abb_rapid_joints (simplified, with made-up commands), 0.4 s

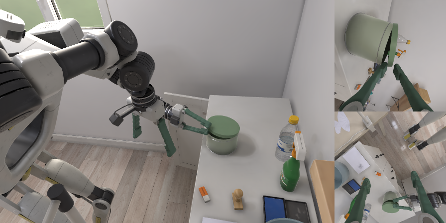R joints 154 0 -107 92 -72 33 -63, 512 9 1105, 0 0 -100, -91 42 0, 124. L joints 36 48 -41 114 19 -17 -42, 646 264 929, 94 -33 -11, 15 11 98, 20. Torso joints 428. Camera 729 -461 1644, -24 73 -64, 97 23 -11
T_ROB_R: MoveAbsJ [153.5,-0.4,-106.7,91.9,-71.8,33.3,-62.6], v10, fine, tool0;
T_ROB_R: g_MoveTo 124.0;
T_ROB_L: MoveAbsJ [35.7,47.9,-40.8,114.1,19.3,-17.0,-42.1], v10, fine, tool0;
T_ROB_L: g_MoveTo 19.7;
Set_torso [428.4];

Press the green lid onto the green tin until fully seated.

T_ROB_L: MoveAbsJ [33.6,47.5,-41.2,117.4,21.4,-18.6,-44.9], v60, fine, tool0;
T_ROB_L: g_MoveTo 19.1;
